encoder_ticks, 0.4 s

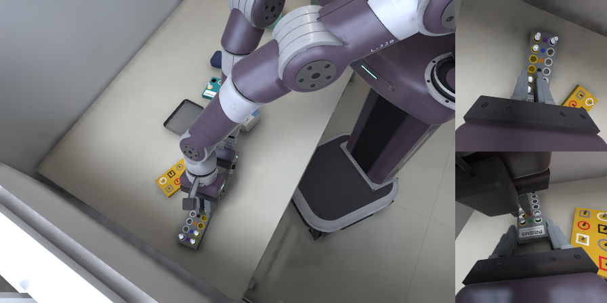R joints -16 59 66 38 -34 -49 -170, 547 53 21, 64 63 -45, 70 -71 0, 60. L joints -18 54 49 38 144 -34 92, 573 100 36, 27 25 -93, 70 -71 1, 17. Torso joints 803. Camera 499 355 722, -5 -48 -87, -91 39 -16
1860,2714,2802,2482,1662,1492,117,60,1845,2658,2606,2480,3684,1666,3097,17,803

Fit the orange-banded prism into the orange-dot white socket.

1859,2722,2798,2479,1661,1502,118,50,1845,2667,2602,2475,3684,1666,3095,17,802
